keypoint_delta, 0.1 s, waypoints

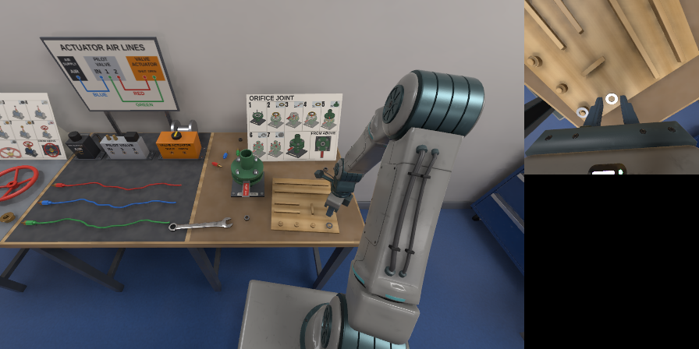R 264 709 446, 0 100 0, 57 0 82, 31. Base. Camera 741, 0 75 66, 100 0 0

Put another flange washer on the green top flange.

R500506500497500496503500504 B500500500
